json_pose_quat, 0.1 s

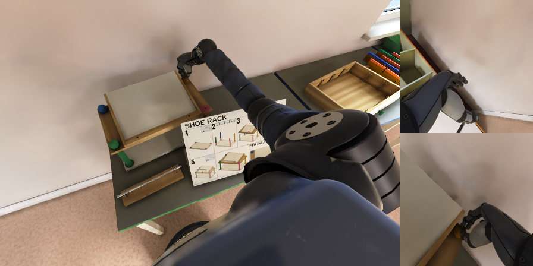R 676 -434 223, 14 0 -99, 99 0 14, 7, tips 15 36 123, 23 57 124, 6 59 124, -10 40 65, -21 39 59. L 421 520 308, 62 17 -77, -74 -20 -64, 78, tips 15 -1 124, 21 -93 126, 4 -93 125, -12 -94 122, -28 -95 107. Base. Head -40 56. Camera 103 -45 765, 42 -36 -83, -64 -77 0
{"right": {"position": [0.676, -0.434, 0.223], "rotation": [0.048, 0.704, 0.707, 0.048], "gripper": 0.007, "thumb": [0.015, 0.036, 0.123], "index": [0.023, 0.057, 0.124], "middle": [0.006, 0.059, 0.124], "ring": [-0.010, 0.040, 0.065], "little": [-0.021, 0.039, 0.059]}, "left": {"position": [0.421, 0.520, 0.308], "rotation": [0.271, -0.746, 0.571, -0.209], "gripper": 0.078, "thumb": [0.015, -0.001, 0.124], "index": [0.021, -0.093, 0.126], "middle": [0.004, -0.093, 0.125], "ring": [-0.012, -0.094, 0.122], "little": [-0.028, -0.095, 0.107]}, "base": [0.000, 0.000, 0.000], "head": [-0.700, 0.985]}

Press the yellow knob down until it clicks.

{"right": {"position": [0.674, -0.434, 0.206], "rotation": [0.045, 0.703, 0.708, 0.045], "gripper": 0.000, "thumb": [0.016, 0.039, 0.122], "middle": [0.006, 0.057, 0.124], "ring": [-0.010, 0.040, 0.064], "little": [-0.021, 0.039, 0.057]}, "left": {"gripper": 0.077, "ring": [-0.012, -0.093, 0.121]}}
